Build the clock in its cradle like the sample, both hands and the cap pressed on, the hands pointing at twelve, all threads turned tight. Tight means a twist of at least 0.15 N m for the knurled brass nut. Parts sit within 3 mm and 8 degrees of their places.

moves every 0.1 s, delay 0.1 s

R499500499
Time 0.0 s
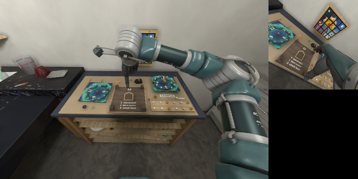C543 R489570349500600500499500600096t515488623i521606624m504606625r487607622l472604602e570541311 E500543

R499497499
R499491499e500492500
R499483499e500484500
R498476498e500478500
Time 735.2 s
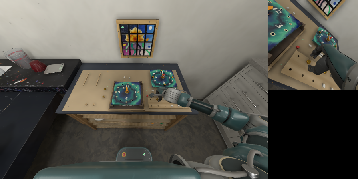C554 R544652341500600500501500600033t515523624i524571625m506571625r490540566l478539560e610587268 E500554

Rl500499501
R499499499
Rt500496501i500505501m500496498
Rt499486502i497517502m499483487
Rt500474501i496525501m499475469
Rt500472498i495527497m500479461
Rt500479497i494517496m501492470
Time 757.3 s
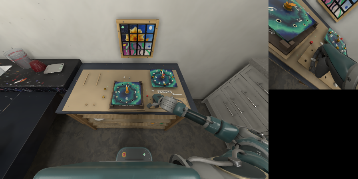C554 R537661333500600500486500599001t518534606i519557607m507544570r490540562l479539556e606600259 E500554

Rt501507497i501493497m500500497r500500497l500500498
hold
Rm500500497r500501498l500501498
hold
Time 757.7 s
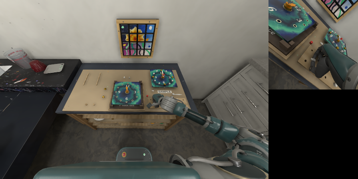C554 R537661333500600500486500599001t517534606i519557607m507544566r491540558l479540553e606600259 E500554

hold
Rm500501498r499501499l500501499
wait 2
R500499499r500502499l500501500
R500497499
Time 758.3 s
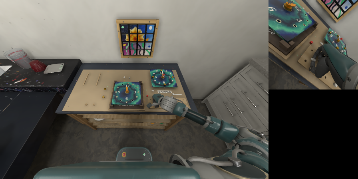C554 R537661333500600500486500599001t517534606i518557608m507545563r490542556l478542551e607600259 E500554

R499494500
R499491500
R499488499
R499486499
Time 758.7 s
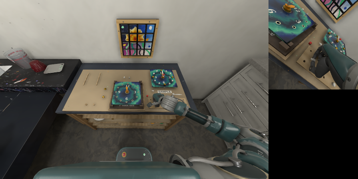C554 R537659333500600500486500599001t517534606i518557608m507545563r490543556l478542551e607599259 E500554

R498483499
R498481499
R498482499
R500485499
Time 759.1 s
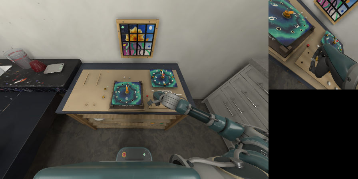C554 R537652333500600500486500599001t517534606i518557608m507545563r490543556l478542551e608597260 E500554

R499491499
hold
hold
hold
hold
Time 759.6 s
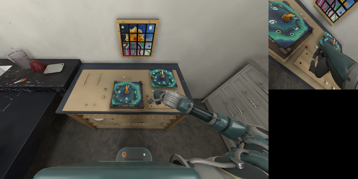C554 R537649333500600500486500599001t517534606i518557608m507545563r490543556l478542551e609596261 E500554

R499498500502497498500
R499497500503493495500
R499496501505490492500
R498496501506488491500
R498495501507487491500
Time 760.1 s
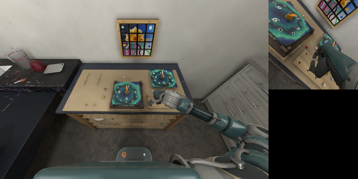C554 R537648334508600505476497597001t517534606i518557608m507545563r490543556l478542551e609595261 E500554

R498495501507486490500
R498496501507486489500
R498496502507486489500
R499496501506485490500
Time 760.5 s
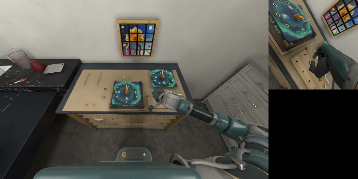C554 R537646335520596517457493590001t517534606i518557608m507545563r490543556l478542551e609594262 E500554

R499495501507485490500
R499496501507485489500
R499496501507486489500
R499496502507486490500
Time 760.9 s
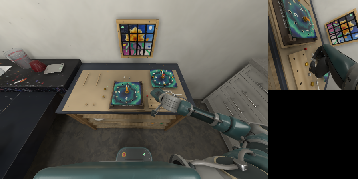C554 R537644337529590532437493578001t517534606i518557608m507545563r490543556l478542551e610592262 E500554

R499496501507486490500
R499495501507485489500
R500496501507486489500
R500497500508488490500
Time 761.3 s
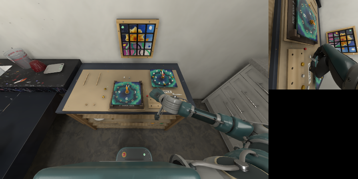C554 R537643338533583545424496565001t517534606i518557608m507545563r490543556l478542551e611590261 E500554

R499500497510490490500
R498503493513494490500e501503493
R498505491515497490500e498509491
R498506490516498490500
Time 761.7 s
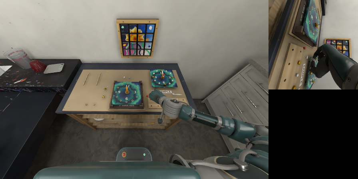C554 R538642338537570561415499553001t517534606i518557608m507545563r490543556l478542551e612590259 E500554

R498506490517499490500
R499506491517499490500
R499506491517499490500
R499506491517499490500
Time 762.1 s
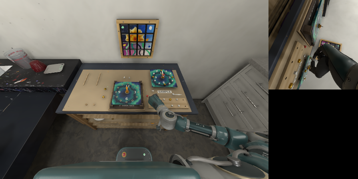C554 R538644335545546577414499551001t517534606i518557608m507545563r490543556l478542551e610598253 E500554

R499506491517499490500
R499506492517498490500
R499506492517498490500
R498506492516499491500
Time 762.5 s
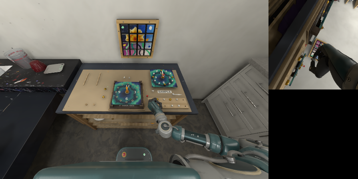C554 R538646332548520586413499549001t517534606i518557608m507545563r490543556l478542551e607604249 E500554

R499506493514499492500
R499509495511499493500e494508500
R500513496508499495500
R499514498504500497500
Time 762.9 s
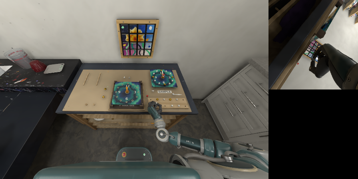C554 R538649329547499588412500547001t517534606i518557608m507545563r490543556l478542551e604608249 E500554

R499513498
R499507499
hold
hold
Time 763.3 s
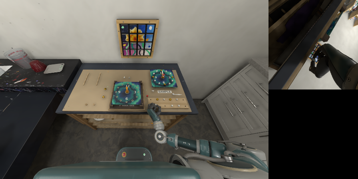C554 R538653329547496588412500547001t517534606i518557608m507545563r490543556l478542551e602610248 E500554

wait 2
R499501499
R499503499
R499504499
R499504499
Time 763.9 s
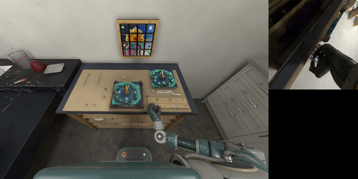C554 R538654329547497588412500547001t517534606i518557608m507545563r490543556l478542551e602610248 E500554

R499504499
R500504499
R500503499
R499503499
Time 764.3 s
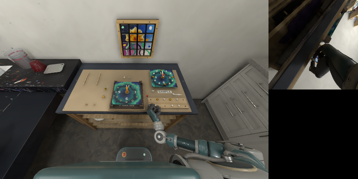C554 R538655329547497588412500547001t517534606i518557608m507545563r490543556l478542551e601611248 E500554

R499503499
R499502500
R499501500
R499501500
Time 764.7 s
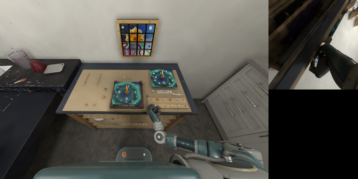C554 R538656329547497588412500547001t517534606i518557608m507545563r490543556l478542551e601611248 E500554

R499502499
R499499499
hold
hold
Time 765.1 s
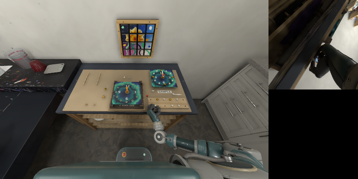C554 R538656329547497588412500547001t517534606i518557608m507545563r490543556l478542551e601611248 E500554

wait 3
Rt501505498i501494497
Rt500502499i500498499
Rt500499500i500501500
Rt500499500
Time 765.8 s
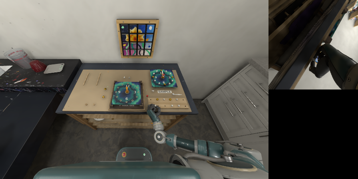C554 R538656329547497588412500547002t518534606i518557608m507545563r490543556l478542551e601611248 E500554

Rt500498500i500502500
Rt500497501i500502500
Rt500494501i499507500m500500502r500499501l500499501
Rt500493501i499508500m500499506r500499502l500500503
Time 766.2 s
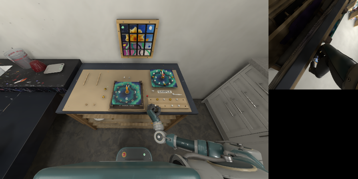C554 R538656329547497588412500547006t517532607i518560608m507545563r490543556l478542551e601611248 E500554

Rt500496500r500498506l500499504
Rt500499499m500500506r500499504l501498506
Rm500500506
Rr500498503l500500502
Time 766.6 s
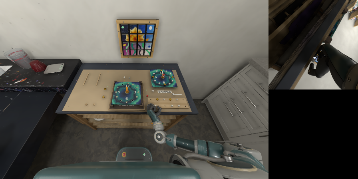C554 R538656329547497588412500547015t518526607i517568608m507544570r490541561l478540557e601611248 E500554

Rr500498503l500500502
Rr500499503
hold
Rr500501501l501499501
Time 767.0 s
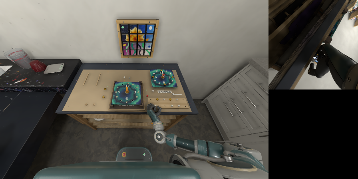C554 R538656329547497588412500547015t518526607i517568608m507544574r490539565l478540559e601611248 E500554

Rr500501501
R499499499r500501501
R499498499
R499495499
R499493499
R499489499
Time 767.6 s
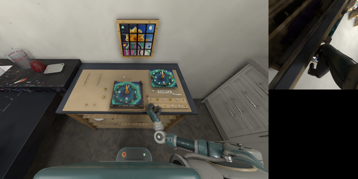C554 R538655329547497588412500547015t518526607i517568608m507544574r490540566l479539560e601611248 E500554

R499486499
R500485499
R499486499
R499488499
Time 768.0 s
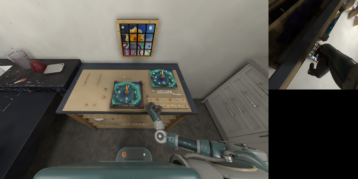C554 R538651329547497588412500547015t518526607i517568608m507544574r490540566l479539560e603609248 E500554

R499491499501500500500
R499495499
hold
hold
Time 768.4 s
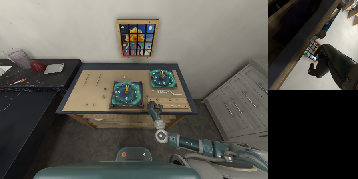C554 R538647329547496588412500547015t518526607i517568608m507544574r490540566l479539560e604608248 E500554

hold
R499497500497501502500
R498495501494503505500
R498493503491505507500
R498492503489506509500
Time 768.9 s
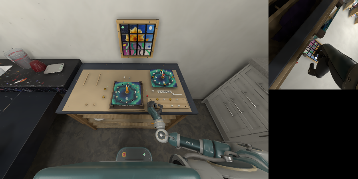C554 R538646329549501587413499549015t518526607i517568608m507544574r490540566l479539560e604607248 E500554

R499491504488506510500
R499490504487506510500
R498490504487507510500
R498490504486507511500
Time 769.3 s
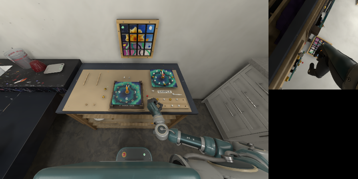C554 R538644331555526579418497558015t518526607i517568608m507544574r490540566l479539560e604607250 E500554

R498491504486507511500
R499491504487507511500
R499491504487507511500e501494513
R499491504486507511500
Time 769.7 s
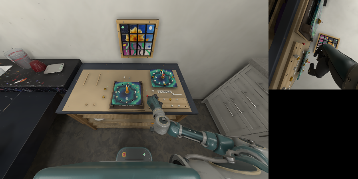C554 R538641333557549567425496566015t518526607i517568608m507544574r490540566l479539560e604605254 E500554

R499491504486507511500
R499492503487507511500
R499493501488507512500
R499496499490508513500
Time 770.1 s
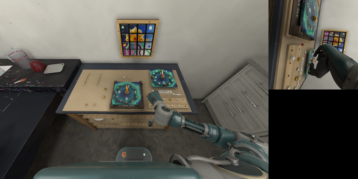C554 R538639334553569550433498574015t518526607i517568608m507544574r490540566l479539560e604604259 E500554

R499498496491509514500
R499499495492509514500
R500500495493509514500
R500500495493509514500
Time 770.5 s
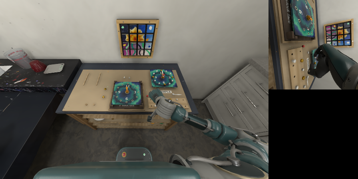C554 R537638332544582536441496581015t518526607i517568608m507544574r490540566l479539560e604603259 E500554

R499500494492509514500
R499500494492509514500
R500500495492509514500
R500500495493509514500
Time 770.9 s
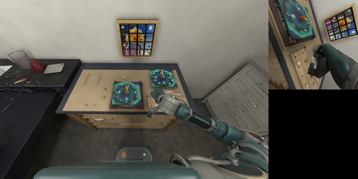C554 R537639330530593521453495588015t518526607i517568608m507544574r490540566l479539560e606602257 E500554

R500501495493509514500
R500501495493508514500
R500501495493507512500
R500500495494507510500
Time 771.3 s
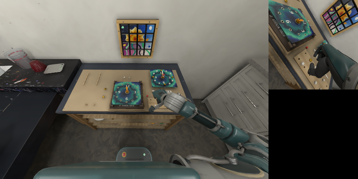C554 R536640327511599507467497594015t518526607i517568608m507544574r490540566l479539560e609599254 E500554

R500500496496506508500
R500500497497504506500
R499500498
hold
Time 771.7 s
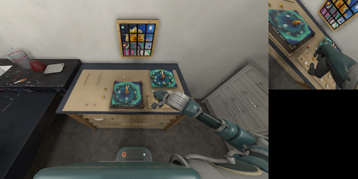C554 R536640326500600501474500597015t518526607i517568608m507544574r490540566l479539560e610598252 E500554

R498500500500500500500
hold
hold
R499499499t500498504i499504506m499500505
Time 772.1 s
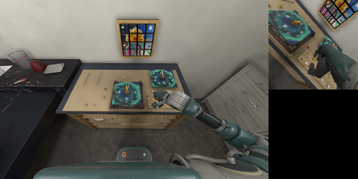C554 R536640326500600500474500597015t518526607i517568608m507544574r490540566l479539560e609598252 E500554

Rt500488514i500516515m499504523
Rt499475517i502528516m498526543
Rt498468511i505529508m499552543
Rt499476503i505516502m499551525
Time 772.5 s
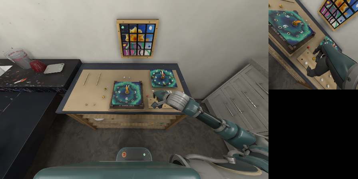C554 R536640326500600500474500597067t517501625i519597626m504569619r490540566l479539560e609598252 E500554

Rt499488499i505508499m503536506
Rt499495499i503503499m502517500
hold
Rt499503501i500498501m500497500
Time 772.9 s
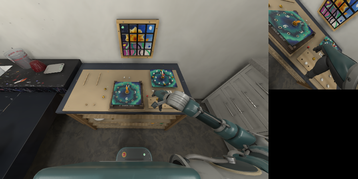C554 R536640326500600500474500597096t515488623i523603625m506605626r490540566l479539560e609598252 E500554

R499501499500501500500t500510501i500493500m500489499e502496500
R499503499500502500500t500513501i500490500m500489500
R499504499500503500500t500512500i500490499m500489500
R499505499500504500500t500511500i500490500m500488500
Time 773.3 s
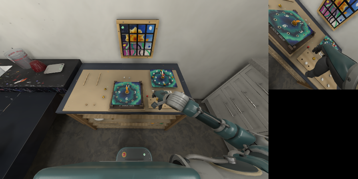C554 R536642326500600500477500597076t515501624i523592625m506594625r490540566l479539560e609598253 E500554

R499505500500504500500t500512500i500489500m500488500
R500505500500504500500t500513500i500488500m500488500
R500505500500504500500t500511500i500489500m500488500
R499506499500505500500t500510500i500488500m500488500
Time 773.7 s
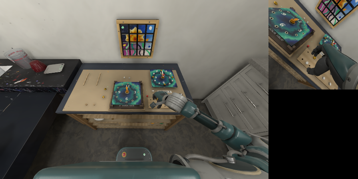C554 R537644326500600500482500598046t515516625i523577626m506577625r490540566l479539560e608600252 E500554

R499506499500505500500t500509500i500495500m500495500
R499506499500505500500t500503500i500495500m500495500
R500506500501505500500t500503500
R499506500501504500500t500502499i500497499m500497499l500500499
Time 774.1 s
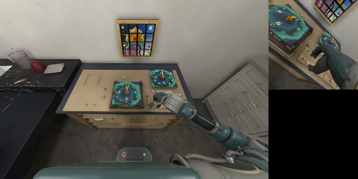C554 R537646326499600500489500599031t515523625i523569626m506569625r490540566l479539560e606603251 E500554

R499505500500504500500t500502500i500499500m500499500
R499505500500504499500
R499505500500504499500
R499504499500503500500
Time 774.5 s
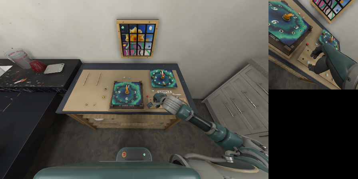C554 R537649327500600501494499600028t515525625i523569626m506568625r490540566l479539559e605605251 E500554

R499504499500503500500l500500501
R499503499500503500500
R499503500500503500500
R499503500
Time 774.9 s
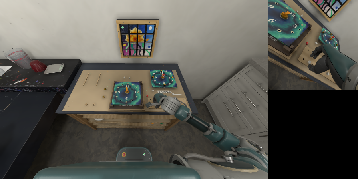C554 R537650327500600500499500600028t515525625i523569626m506568625r490540566l479539560e603607251 E500554

R499502499500501500500
hold
hold
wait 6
R500505499t500502500i500499500m500499500
